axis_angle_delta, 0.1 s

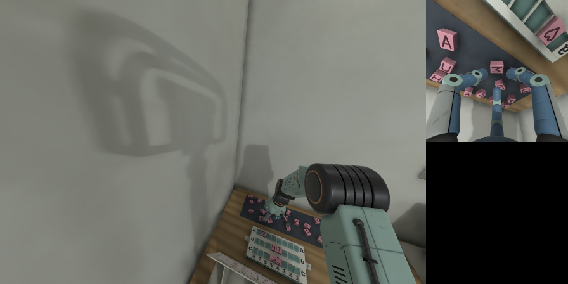R 563 -142 43, 23 2 -97, 40 91 11, 38, tips 0 -27 146, 23 14 146, -24 13 147. Base. Camera 65 203 742, 90 -7 -44, -7 -100 0

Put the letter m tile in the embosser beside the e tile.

position: 0.0 0.0 -0.5; rotation: 0.00 0.00 -1.00 0.5; gripper: 3.8; thumb: 0.0 0.0 0.0; index: 0.0 0.0 0.0; middle: 0.0 0.0 0.0
